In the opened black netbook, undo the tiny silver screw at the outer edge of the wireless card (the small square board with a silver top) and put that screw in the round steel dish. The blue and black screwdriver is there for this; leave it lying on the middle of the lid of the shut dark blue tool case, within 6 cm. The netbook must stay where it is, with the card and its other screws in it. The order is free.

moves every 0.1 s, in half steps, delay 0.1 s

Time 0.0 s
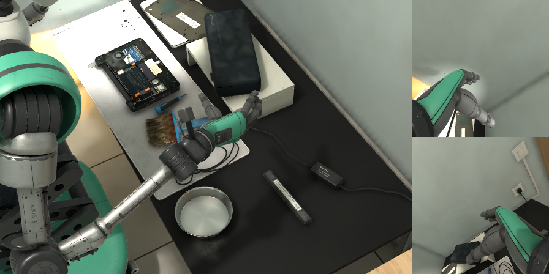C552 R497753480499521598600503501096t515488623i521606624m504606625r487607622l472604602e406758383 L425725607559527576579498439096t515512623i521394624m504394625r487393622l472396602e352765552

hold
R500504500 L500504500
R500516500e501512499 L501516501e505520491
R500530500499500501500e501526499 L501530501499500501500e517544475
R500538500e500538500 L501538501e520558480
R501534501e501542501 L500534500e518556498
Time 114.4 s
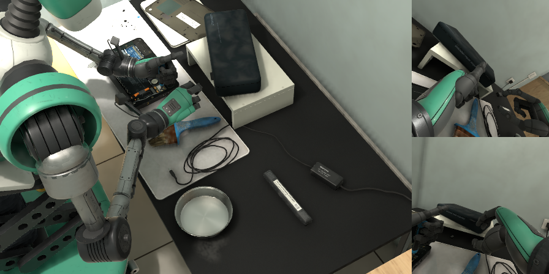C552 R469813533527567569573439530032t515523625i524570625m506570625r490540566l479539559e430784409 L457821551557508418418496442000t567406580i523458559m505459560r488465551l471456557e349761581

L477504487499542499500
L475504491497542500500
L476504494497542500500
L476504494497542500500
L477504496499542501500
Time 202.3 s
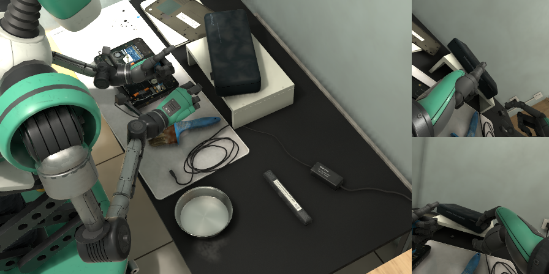C552 R469813533527567569573439530032t515523625i524570625m506570625r490540566l479539559e429784409 L459819557584498446446502416000t567405580i523458560m506459560r488465547l471457557e338775558

L504516517493456496500
L504518517494456497500
L504518517494456497500
L498518517494456495500
L497518519494456495500
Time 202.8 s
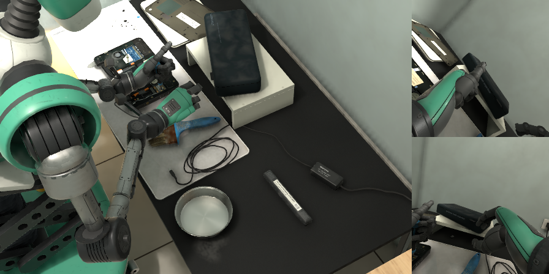C552 R469813533527567569573439530032t515523625i524570625m506570625r490540566l479539559e429784409 L462818563598498480480502402000t567405580i523458560m506459560r488465547l471457557e339783532

L496520513496464496500
L497520506496480496500
hold
hold
L493518499
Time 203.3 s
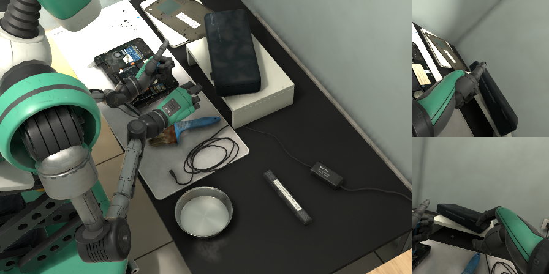C552 R469813533527567569573439530032t515523625i524570625m506570625r490540566l479539559e429784409 L462818565600499495495502400000t567405580i523458560m506459560r488465547l471457557e343785522

hold
hold
L493514499495504493500
L492510491495520493500
L493508483497534495500
L493506483496540496500
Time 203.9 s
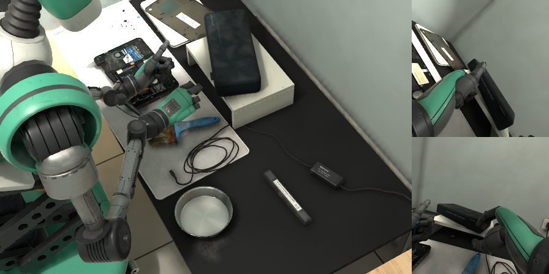C552 R469813533527567569573439530032t515523625i524570625m506570625r490540566l479539559e429784409 L462818563598498482482502402000t567405580i523458560m505459560r488465548l471457557e339784531

L491504484496540496500
L489502485496540496500
L489504485497540497500
L488504484497540497500
L486504485497540497500
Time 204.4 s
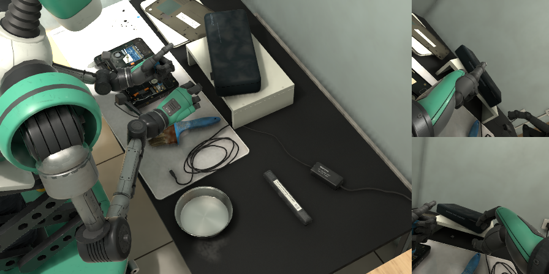C552 R469813533527567569573439530032t515523625i524570625m506570625r490540566l479539559e430784409 L459818557585497447447501415000t567405580i523458560m505459560r488465548l471457556e337776557

L486504485499540499500
L486504485499540499500
L485504489496542499500
L484504491496542499500
L484504491497542500500
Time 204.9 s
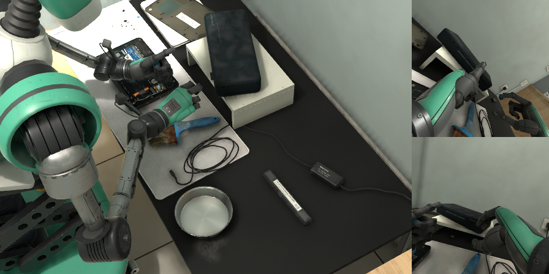C552 R469813533527567569573439530032t515523625i524570625m506570625r490540566l479539559e429784409 L454818553560496420420501439000t567405580i523458560m505459560r488465548l471457556e345767574

L482504490499542499500
L481502491499542499500
L483502492497542500500
L483504495497542500500
L483504495499542499500
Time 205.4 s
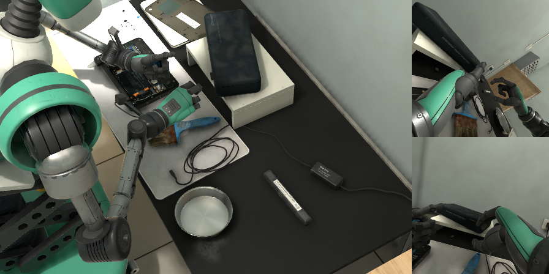C552 R469813533527567569573439530032t515523625i524570625m506570625r490540566l479539559e429784409 L448818551527496404404500473000t567405580i523458560m505459560r488465548l471457557e355763580

L480504495499542499500
L483502498497542500500
L482502500497542500500
L483502501497542500500
L483502501497542500500
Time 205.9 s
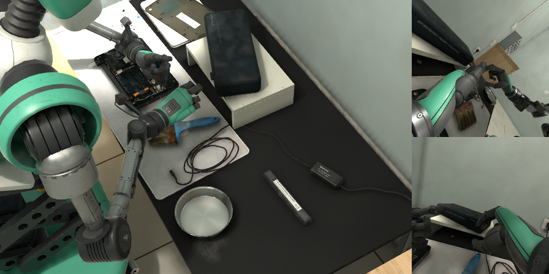C552 R469813533527567569573439530032t515523625i524570625m506570625r490540566l479539559e429784409 L442818551491496401400501509000t567405580i523458560m505459560r488465548l471457557e368764580

L487502502497534500500
L492504500499518499500
L497504497
L500502497497502500500
hold
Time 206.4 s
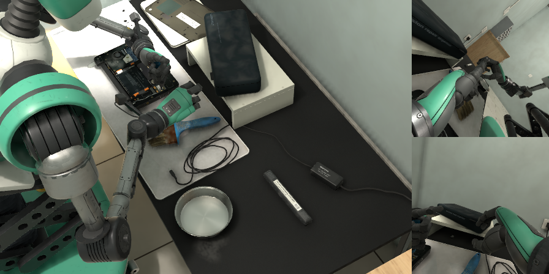C552 R469813533527567569573439530032t515523625i524570625m506570625r490540566l479539559e429784409 L439818551475496403403501525000t567405580i523458560m505459560r488465548l471457557e376764579

hold
L501504499
L501508499
L500510497
L499510499
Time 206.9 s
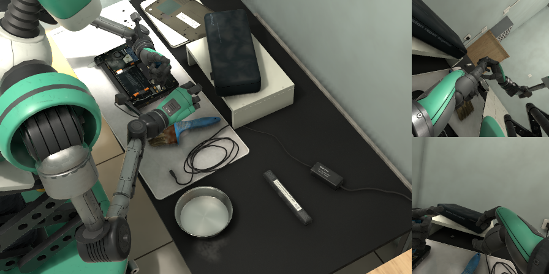C552 R469813533527567569573439530032t515523625i524570625m506570625r490540566l479539559e429784409 L440818551475496403403501525000t567405580i523458560m506459560r488465548l471457557e376765578

L501512496497492500500
L508510497494478500500
L511510497494466500500
L515510498493460502500
L517510499493458502500
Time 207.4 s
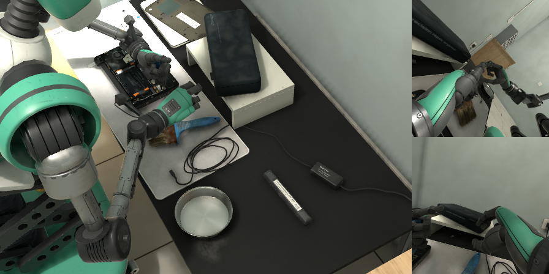C552 R469813533527567569573439530032t515523625i524570625m506570625r490540566l479539559e429784409 L443819550496497400400501504000t567405580i523458560m506459560r488465548l471457557e366764580

L518510500493458502500
L518512500494456500500
L517512502494456500500
L517512505493458502500
L515512508492458500500
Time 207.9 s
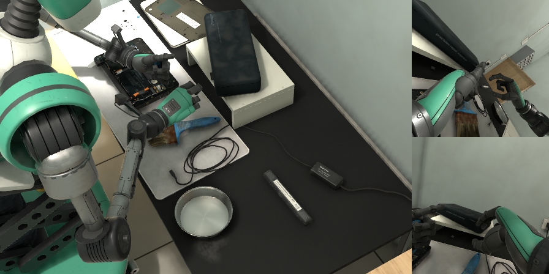C552 R469813533527567569573439530032t515523625i524570625m506570625r490540566l479539559e429784409 L449819551532498405405501468000t567405580i523458560m506459560r488465548l471457557e353764579

L515512508493456499500
L515514508493456499500
L515514511493456499500
L513514512493456499500
L512516511493456499500
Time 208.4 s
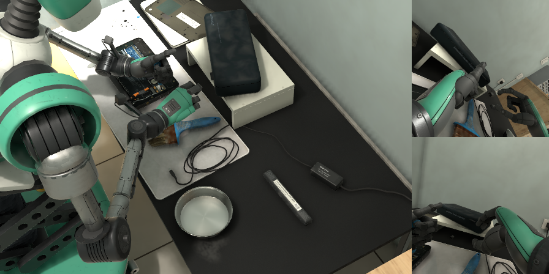C552 R469813533527567569573439530032t515523625i524570625m506570625r490540566l479539559e429784409 L455819553564498424424501436000t567405580i523458560m506459560r488465547l471457557e343768572

L509516511494456497500
L509516514494456497500
L507514517493456496500
L505516515493456496500
L505518515494456497500
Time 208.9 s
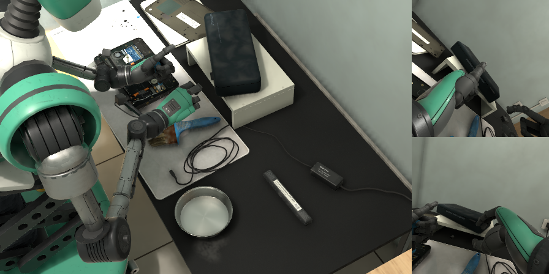C552 R469813533527567569573439530032t515523625i524570625m506570625r490540566l479539559e429784409 L460819558588498452452502412000t567405580i523458560m506459560r488465547l471457557e337777553

L504518517494456497500
L502518518493456496500
L498518517494456495500
L498520517496456496500
L496520513496464496500
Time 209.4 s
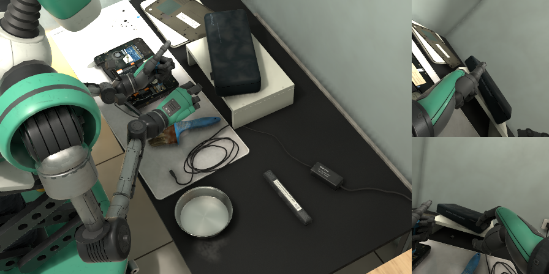C552 R469813533527567569573439530032t515523625i524570625m506570625r490540566l479539559e429784409 L462818564599498487487502401000t567405580i523458560m506459560r488465547l471457557e341784527

L496518507494480495500
L495518503
hold
hold
L494516495497504495500
